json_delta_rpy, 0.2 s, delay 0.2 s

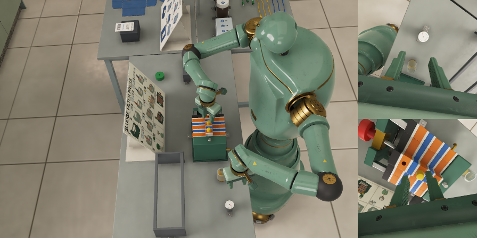R 370 -16 213, -1 0 -100, -50 87 1, 32. L 368 340 239, 1 0 -100, 100 -1 1, 46. Base. Camera 668 910 1584, -10 -57 -81, -96 27 -7

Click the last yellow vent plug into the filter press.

{"right": {"position": {"x": -3.8, "y": -52.1, "z": -7.7}}}
